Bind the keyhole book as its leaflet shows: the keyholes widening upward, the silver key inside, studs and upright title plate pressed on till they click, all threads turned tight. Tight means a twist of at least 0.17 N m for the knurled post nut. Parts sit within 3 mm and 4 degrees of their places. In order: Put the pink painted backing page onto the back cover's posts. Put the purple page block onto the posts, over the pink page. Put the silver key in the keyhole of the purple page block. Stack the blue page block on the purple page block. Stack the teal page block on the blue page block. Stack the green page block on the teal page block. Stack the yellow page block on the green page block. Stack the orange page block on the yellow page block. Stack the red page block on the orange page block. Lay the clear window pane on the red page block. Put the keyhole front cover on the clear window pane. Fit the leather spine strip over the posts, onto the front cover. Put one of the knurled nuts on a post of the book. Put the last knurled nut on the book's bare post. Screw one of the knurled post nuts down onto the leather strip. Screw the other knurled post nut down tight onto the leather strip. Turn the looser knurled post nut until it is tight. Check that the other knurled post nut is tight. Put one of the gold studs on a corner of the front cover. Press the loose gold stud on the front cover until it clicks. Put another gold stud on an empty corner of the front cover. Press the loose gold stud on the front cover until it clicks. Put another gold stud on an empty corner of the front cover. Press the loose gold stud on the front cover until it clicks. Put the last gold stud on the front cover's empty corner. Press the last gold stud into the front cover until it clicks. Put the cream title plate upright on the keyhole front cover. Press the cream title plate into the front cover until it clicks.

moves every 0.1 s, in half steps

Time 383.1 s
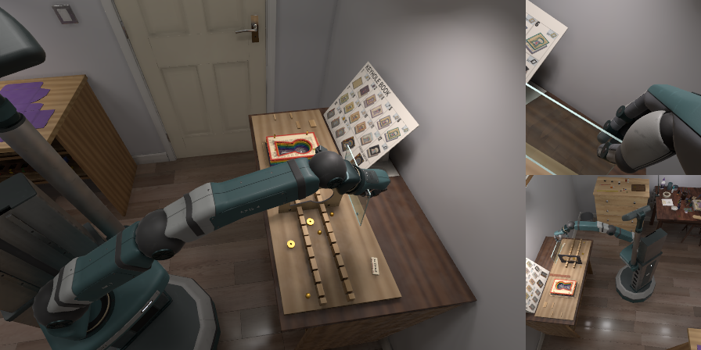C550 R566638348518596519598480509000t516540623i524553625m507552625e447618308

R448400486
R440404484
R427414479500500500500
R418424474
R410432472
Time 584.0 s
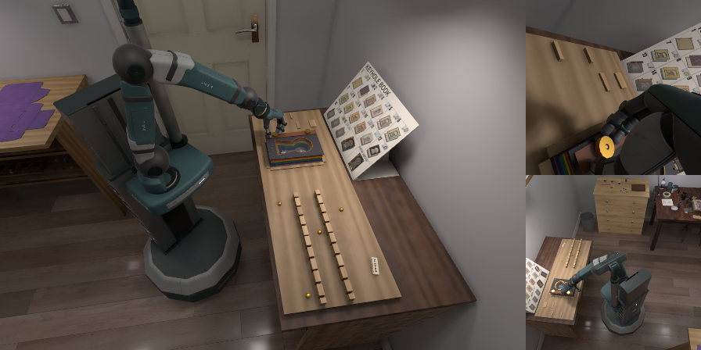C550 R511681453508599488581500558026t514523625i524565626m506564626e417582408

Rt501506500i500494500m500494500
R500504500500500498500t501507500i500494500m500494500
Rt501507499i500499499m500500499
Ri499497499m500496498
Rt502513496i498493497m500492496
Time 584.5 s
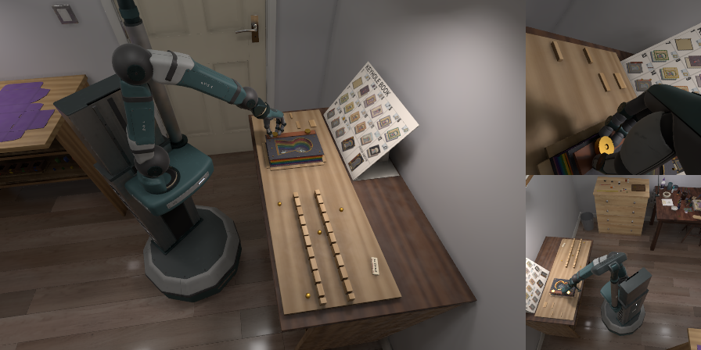C550 R511681453509599488581500558018t514528625i524561626m506560626e417582408

Rt503520494i498488496m499488495
Rt503522493i498487496m499488495
R500504500503506503500
R500504498507514506500i497489496
R501504496509516506500
R501504496509516506500
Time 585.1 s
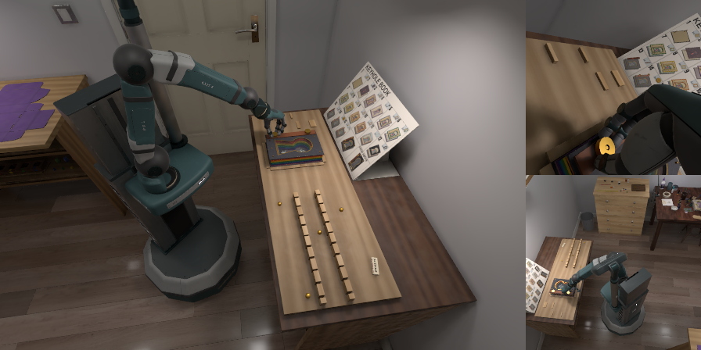C550 R511681454505600492585500552016t511528624i524559625m506559626e417582408

R501504496511518505500t507522493
R501502494511518505500
R501504494511518505500
R501504496511518505500
R500504498511516505500
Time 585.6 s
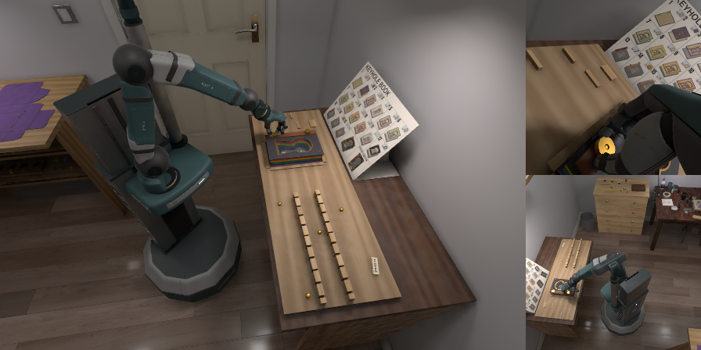C550 R511681453500600502592499538016t512529624i524559625m506559625e417582408

R500504498511516505500
R499504498511516505500
R499504498511518505500
R499504498512518503500
R499504498512518503500
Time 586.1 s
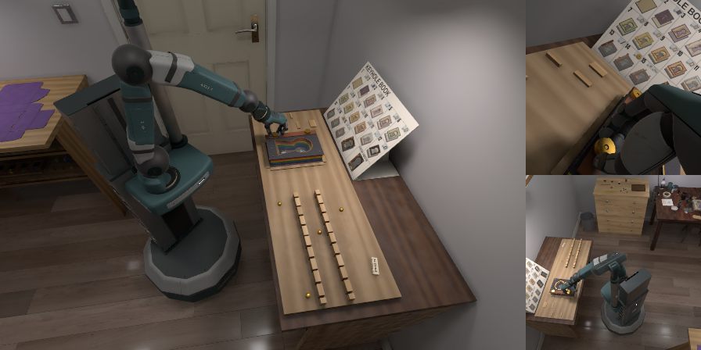C550 R511681453498599512597499524016t513528624i524559625m506558625e417582408

R499504498512518503500
R499504498512516503500
R498504500507510504500
hold
Ri498489496m500491497
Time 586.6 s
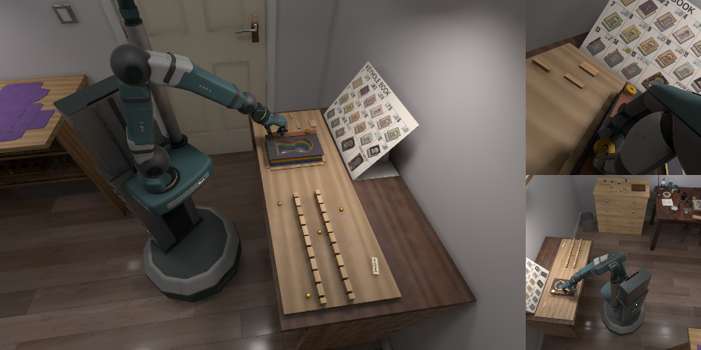C550 R511681453498598519599500514016t514528624i524559625m506558624e416582407

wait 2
R498504501t502512497i499494498m500496499
Rt499500500i499500500m499500500
Rt500498500i500502500m500502500
Rt500496500i500504500m500504501
Rt500493500i500510500m500510501
Rt501494499m500512501
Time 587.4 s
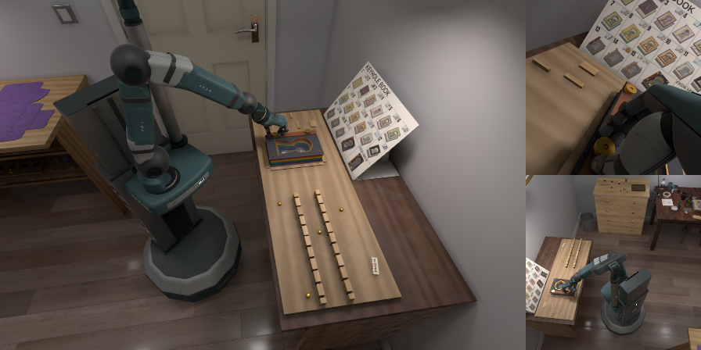C550 R511681453497598519599500513024t514524625i524565626m506561624e416582407

Rt501495500m501513502
Ri500501500m501511502
R500504502498496500500t500503500m501509502
R500504502492490498500
R501504504490486498500t500504500m500506502
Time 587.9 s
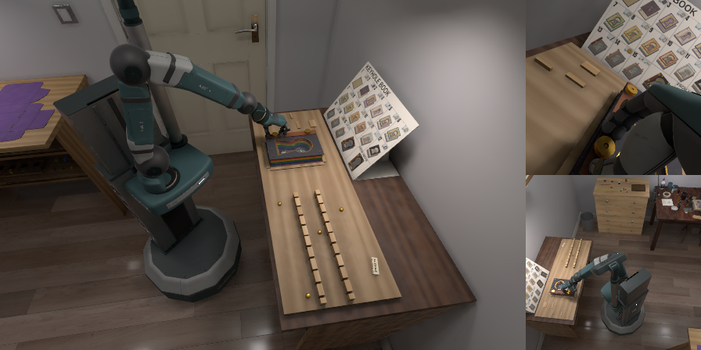C550 R511681452498599517599499517034t515522624i524570626m507572624e416582407

R501504506488484499500t500505499i500498499m500501501
R499504506488482499500t501510498i500495499m500496500
R499504504488482497500t501514497i499493498m500493499
R499502504488484497500t501511498i499493499
R499502504488484497500t499495502i500505501m500501502
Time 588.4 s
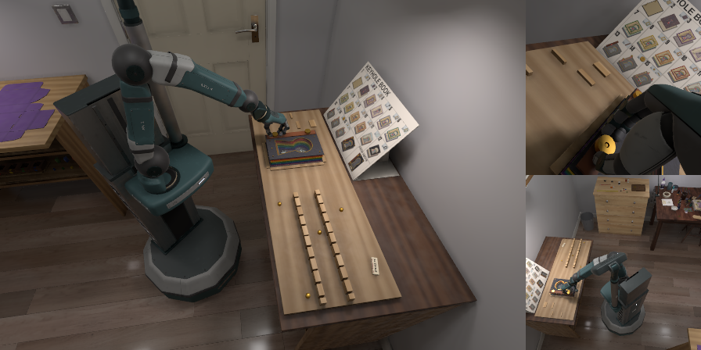C550 R511681453498600506595500531021t516530623i523564624m506567623e417582408

R501500504489484495500t499492502i501507501
R499502504489484495500t499492501m500503501
R499504504489484495500t499493500
R497504503489482495500
R497504503489482495500i500499500
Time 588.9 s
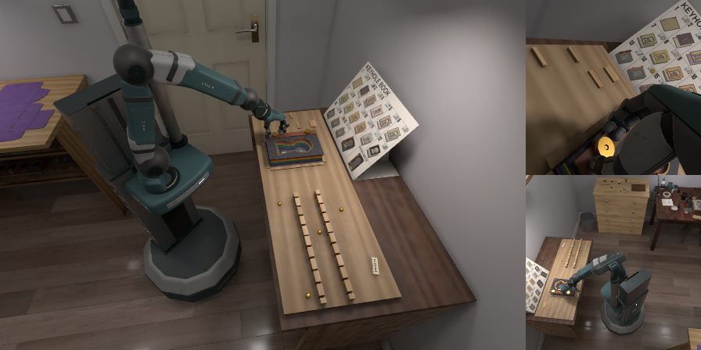C550 R511681453502600497589500545032t516523624i524571625m507570625e417582408

R498504501489484495500t498496501
R498504501491484494500
R496504501489484493500
R496504499491486496500
Rt498498500
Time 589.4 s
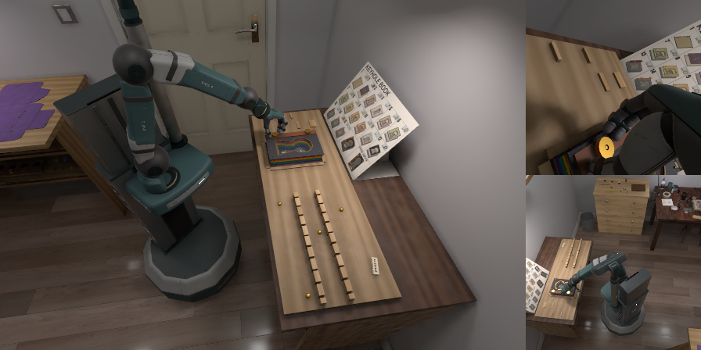C550 R511681453508599488582500557033t515522625i524569625m507570625e417582408

hold
Rt498499500
R500504500t500505500i500495500m500495500
hold
R500504500500500498500t500506500i500495500m500495500
Rt500507500i500495500m500495500
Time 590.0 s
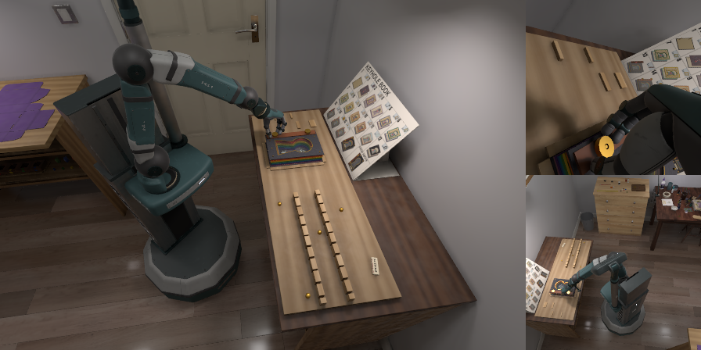C550 R511681453508599488581500558026t515524625i524565625m507565625e417582408

Rt500507499i500495500m500495500
Rt501507499i500495500m500495500
Rt501507500i500499500m500500499
Rt501506499i499498499m500498499
Rt502514496i499494498m499494497
Rt503520493i498490497m499489496
R500504500502504500500t503521493i498490497
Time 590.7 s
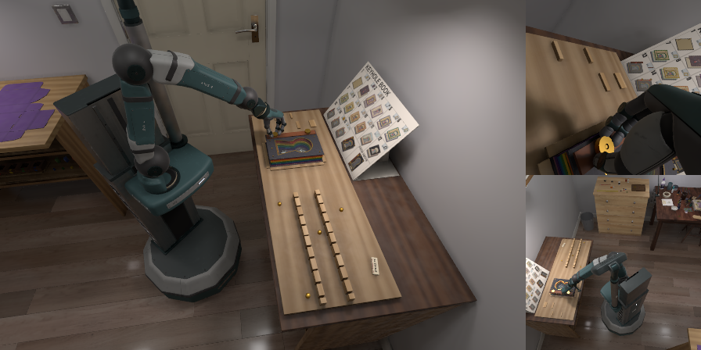C550 R511681453509599488581500558017t514529624i524560625m506561625e417582408

R500504500505510503500t503522493i498489496m500489496
R502504499509514506500
R502504499511516507500
R500504498511518507500i498491497
R501504496511518507500
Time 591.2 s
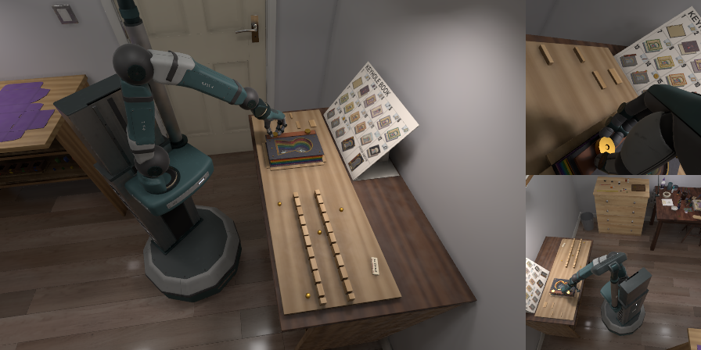C550 R511681453503600495588500548016t513529624i524559625m507561625e417582408

R501504496511516505500
R500504498509516504500
R500504498511516505500
R501504496511518505500
R501504496511518505500t507521493
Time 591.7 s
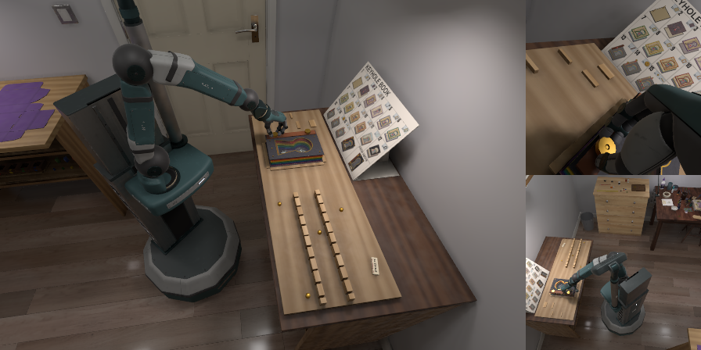C550 R511681453499600505594500534016t512529624i524559625m507561625e417582408

R501504496511516505500
R501504496512516503500
R499504496512518503500
R499504498512518503500
R499504498512516503500
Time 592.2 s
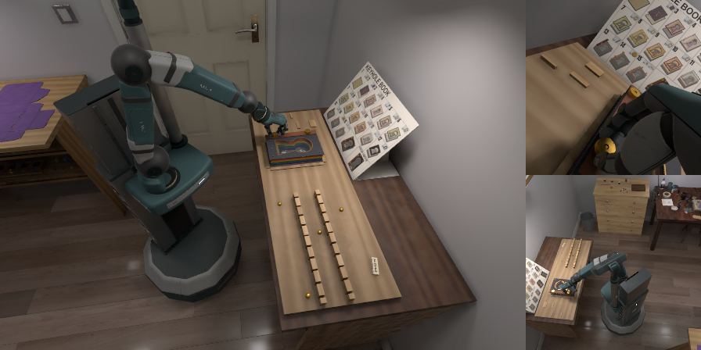C550 R511681453498599515598499519016t513529624i524559625m507560625e416582407

R499504498509514504500
hold
hold
hold
Rt503511497i499495498m499495498
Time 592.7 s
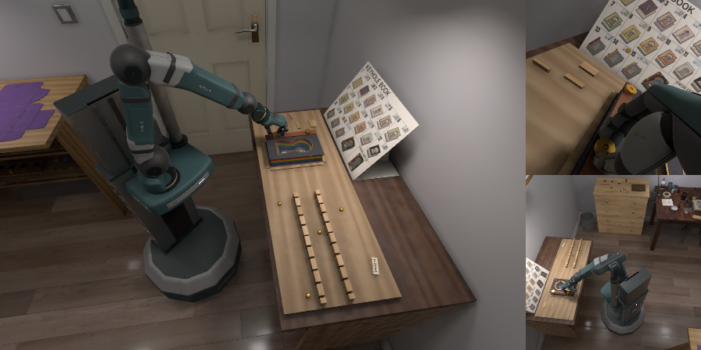C550 R511681453498598519599500513016t514529624i524559625m507560624e416582407

Rt499500500i500499500m500499500
Rt500498500i500502500m500502500
Rt500496500i500504500m500504501
Rt501494500i500510500m500509501
R500504502500500500500t501494500i500510500m500510502
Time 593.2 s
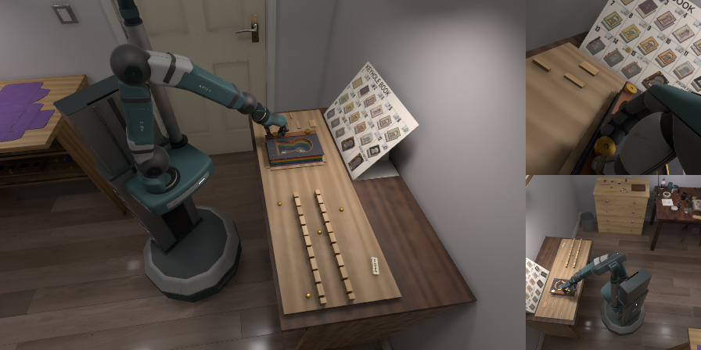C550 R511681453497598519599500513027t514524624i524567626m506564624e416582407

Rt502495500i500506500m500510502
Ri500501500m500509502
R500504502498496500500t501500500m500509502
R500504502492490498500t500503500
R499504504490486500500m500507502
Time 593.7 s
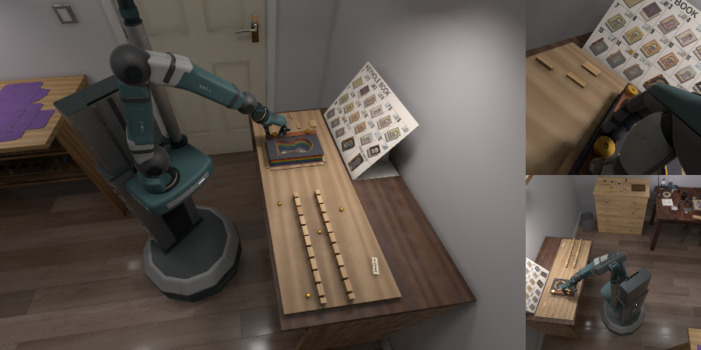C550 R511681453498599516598499518033t516522624i524570626m506571624e416582407

R501504504488484499500i500499500m500505502
R501504504488482499500t500507499i500496499m500499500
R499504506488482497500t501512497i499494498m500495499
R499502506488484497500
R499502504488484497500t500506499i500497500m500497500
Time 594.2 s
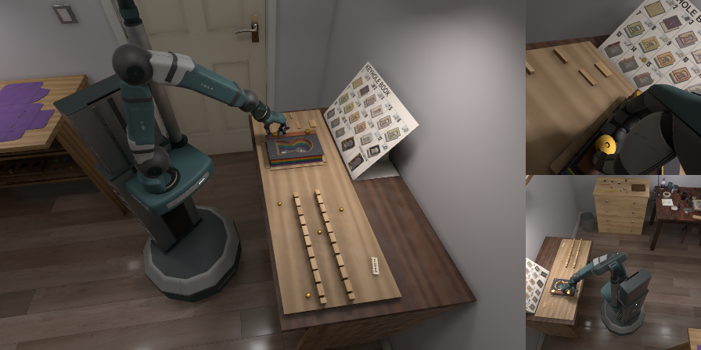C550 R511681453498600505595500533022t516529623i523564624m506567623e417582408

R501500504489484495500t500502500i500500501
R499500504489484495500t499500500m500501501
R499502504489484495500t499494501i500506501m500503502
R499502504489482495500t498494501m500503501
R499502504489482495500t498494501i501506500
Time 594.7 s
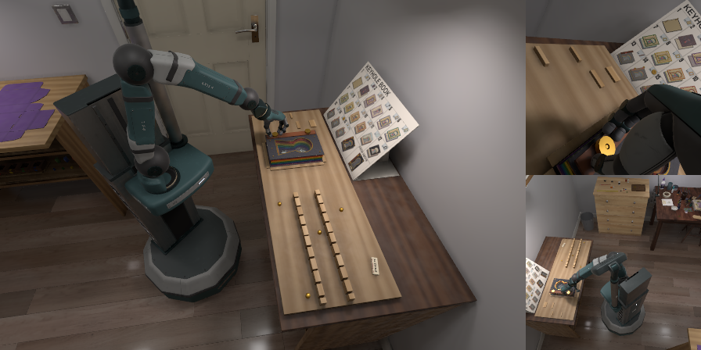C550 R511681453503600495588500547029t516526624i523569625m506570625e417582408

R498502501489484493500t498494501i501503500
R498504501491484494500i501500500
R498504501491484494500i500499500
R498504501493486496500t498496501
hold
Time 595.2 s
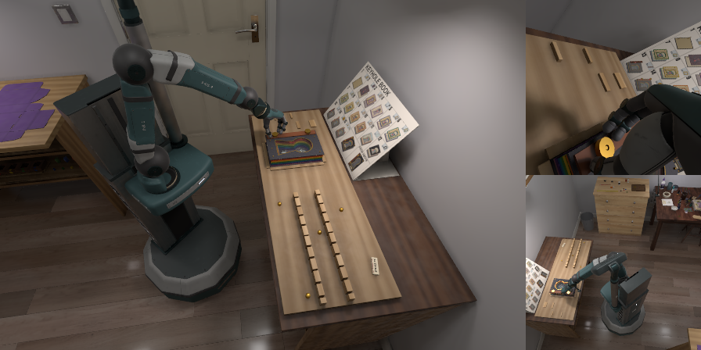C550 R511681454508599488582500558032t515523625i524570625m506570625e417582408

R498504500498498500500
hold
Rt500505500i500496500m500495500
Rt500506499
Rt500507499i500496500m500495500
Rt500506499i500496500m500495500
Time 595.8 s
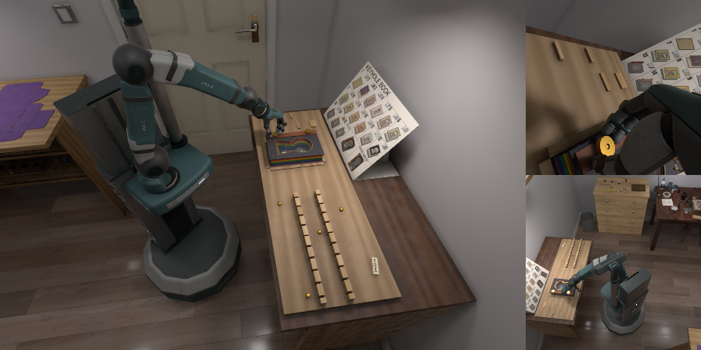C550 R510681453508599488581500558024t514527624i524566625m506565625e417582408

Rt501505500i500496500m500495500
Ri500496500m500495500
Rt501500500i500495500m500501500
Ri500497500
R500504500t501509498i499498499m500495498
Rt502518496i498495498m500491497
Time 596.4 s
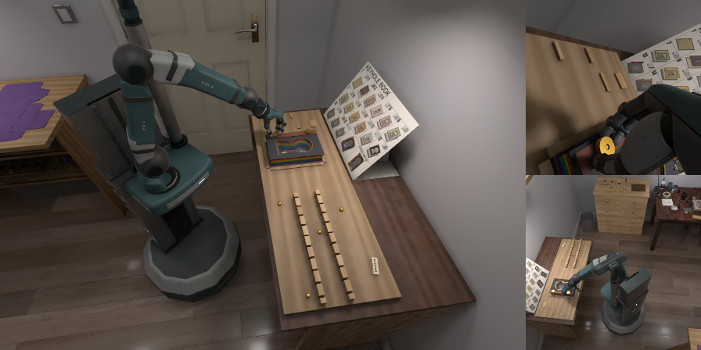C550 R511681453508599488581500558018t514528624i524561625m506562625e417582408

Rt503523493i498491497m499489496
hold
R500504500502504500500t503522493i499490497m499489496
R502504499505510503500m500490496
R502504499509516504500
R503502497511518505500
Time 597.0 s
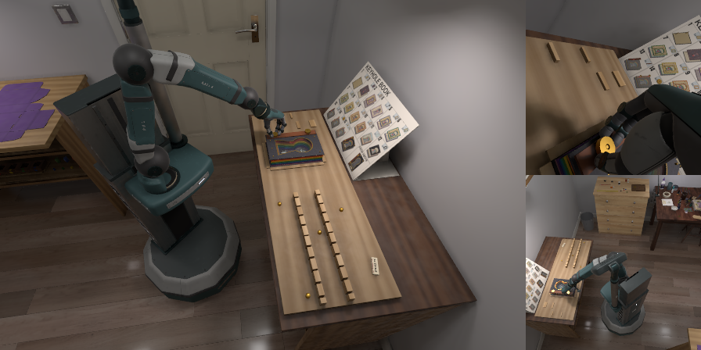C550 R511681453505599491585500553016t512530624i524560625m506561625e417582408

R503502497511516505500
R502504499509516506500
R501504496511516507500t506522493
R501502496511518505500
R501502496511518505500
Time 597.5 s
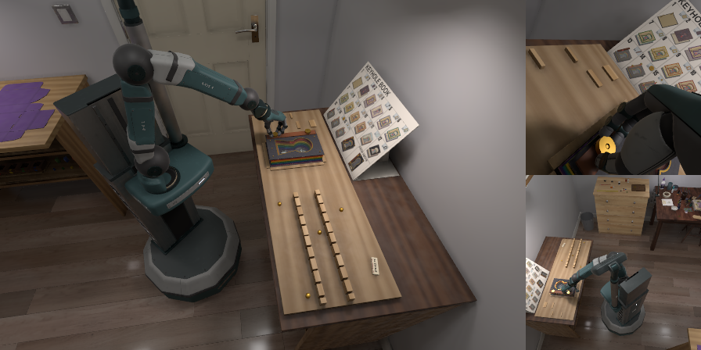C550 R511681453500600500592500540016t512530624i524560625m506561625e417582408

R501504496511518505500
R500504498512516503500
R500504498512516503500
R501504496511518505500t507522493
R501504496511518505500
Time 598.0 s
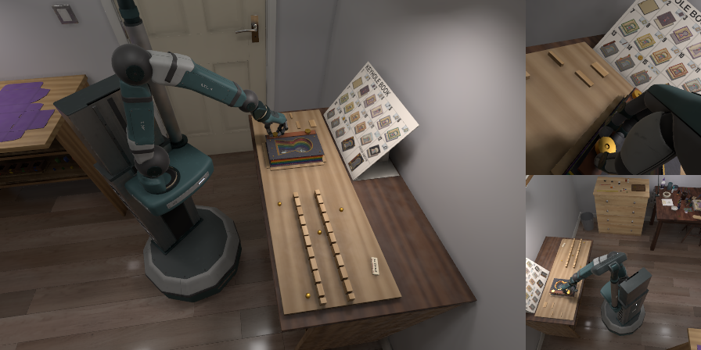C550 R511681453498599511597500525016t513529624i524560625m506560625e417582408

R500504498512518503500
R499504498512518503500
R499504498510514502500
hold
hold
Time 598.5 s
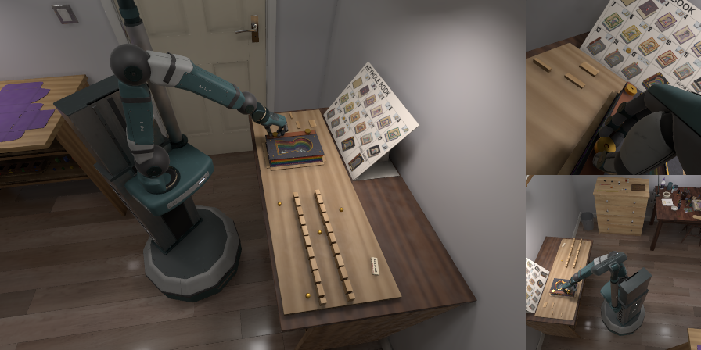C550 R511681453498598519599500514016t515529624i524560625m506560624e416582407

hold
Rt502512497i499495498m500496499
Rt499500500i500499500m500499500
Rt500498500i500502500m500502500
Rt500496500i500504500m500504500
Rt500494500i500509500m500509501
Rt500493500m500510501
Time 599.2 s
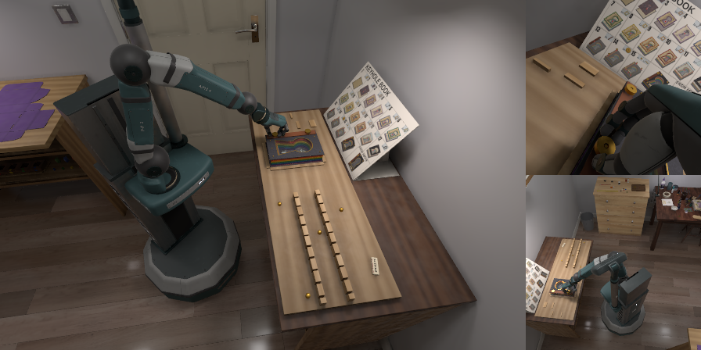C550 R511681453498598519599500514023t515526624i525566626m506563624e416582407

Ri499504500m500510502
Rt501496500m500508502
R500504502498498500500m500507502
R501504502494490499500t501500500
R501504504490486500500t500503500m500507503
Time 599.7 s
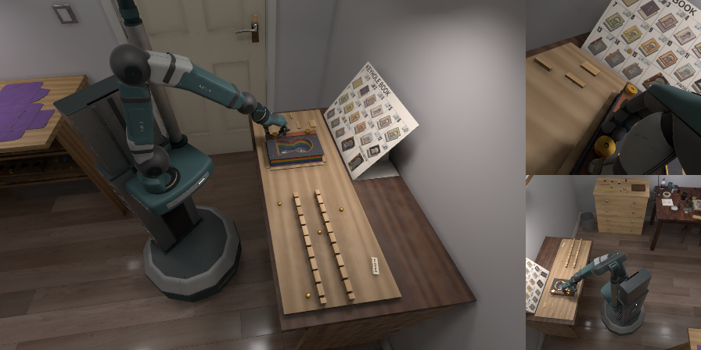C550 R511681453498598517599499516035t516520624i524570626m506570624e416582407

R501504504488484499500t500505499i500498499m500502501
R499504504488482497500t500510498i500495499m500497500
R499504506488482497500t501514497i499493499m500494499
R499502506488484497500i499495499m500495499
R499502504488484497500t499495502i500505501m500502502
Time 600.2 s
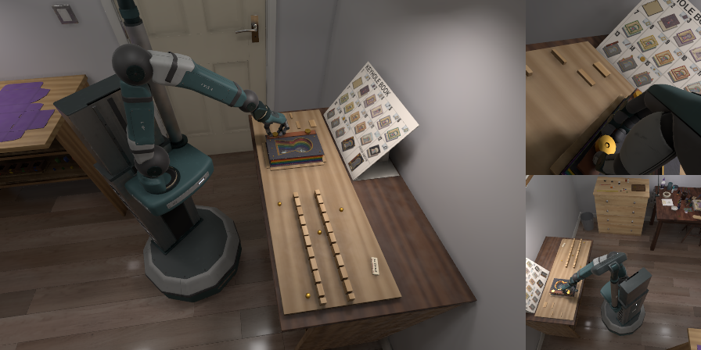C550 R511681453498600506595500531020t516530623i523564624m506566623e417582408

R501500504488484497500t499492502m500505502
R499500504489484495500t499492502i501506501
R497502503489484495500t499493501i501502500
R497504503489482495500
R497504503489482495500i500499500
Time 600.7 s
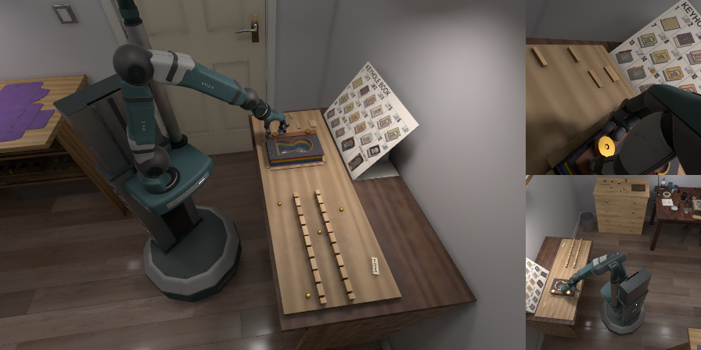C550 R511681453502600496589500545032t516523625i524570625m506570625e417582408

R498504501491484494500
R498504500491484494500
R498504501489482493500t498497500
R498506501491486496500
Rt498499500
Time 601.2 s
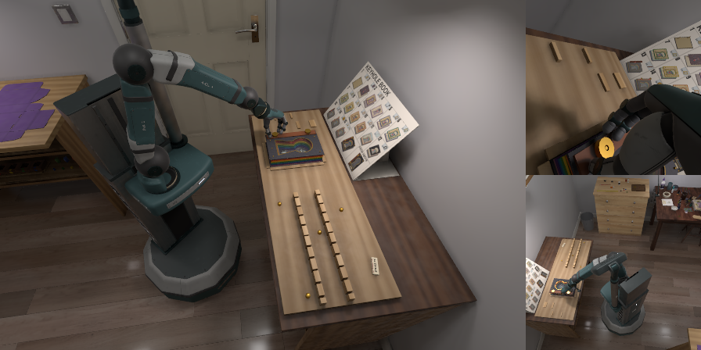C550 R511681454508599488582500558034t516522625i524570626m506570625e417582408

hold
Rt497499500
Rt499505500i500494500m500495500
Rt500506500
Rt500506500i500494500m500495500
R500504500500500498500t500507500i500494500m500495500
